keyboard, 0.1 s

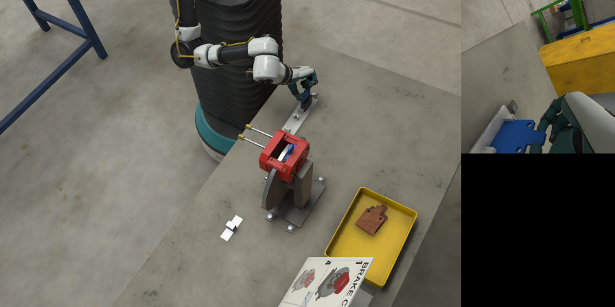R 115 1113 886, 41 87 -28, 56 0 83, 6, tips 18 31 106, 18 61 108, 6 43 66, -9 40 59, -21 40 53. Base. Camera 1950, -11 85 52, 99 13 0

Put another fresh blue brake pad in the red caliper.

> r5 x6
